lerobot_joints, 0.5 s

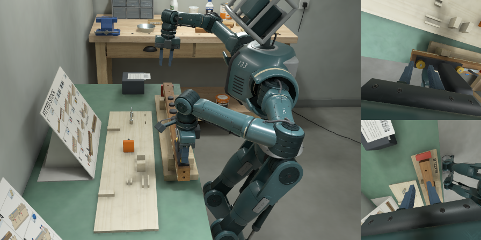R joints 118 74 -97 117 -74 97 -45, 384 -313 1074, 9 8 -99, -100 1 -8, 30. L joints 96 84 -87 118 -77 92 -143, 358 348 1001, 0 -17 -99, 4 -99 17, 36. Torso joints 382. Base. Camera 489 1491 1733, -9 -88 -47, -100 8 3
{"right_j1.pos": 117.6, "right_j2.pos": 73.5, "right_j3.pos": -97.3, "right_j4.pos": 116.6, "right_j5.pos": -74.2, "right_j6.pos": 96.7, "right_j7.pos": -45.2, "right_grip.pos": 27, "left_j1.pos": 95.8, "left_j2.pos": 83.9, "left_j3.pos": -86.6, "left_j4.pos": 118.3, "left_j5.pos": -77.3, "left_j6.pos": 92.3, "left_j7.pos": -142.6, "left_grip.pos": 33, "t1.pos": 382.1, "forward.pos": 0.0, "left.pos": 0.0, "turn_left.pos": 0.0}

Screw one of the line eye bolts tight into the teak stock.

{"right_j1.pos": 106.7, "right_j2.pos": 62.6, "right_j3.pos": -101.2, "right_j4.pos": 99.6, "right_j5.pos": -81.4, "right_j6.pos": 88.9, "right_j7.pos": -53.5, "right_grip.pos": 24, "left_j1.pos": 102.8, "left_j2.pos": 83.6, "left_j3.pos": -78.3, "left_j4.pos": 113.8, "left_j5.pos": -73.4, "left_j6.pos": 104.7, "left_j7.pos": -138.4, "left_grip.pos": 33, "t1.pos": 382.0, "forward.pos": -0.1, "left.pos": 0.0, "turn_left.pos": 0.0}
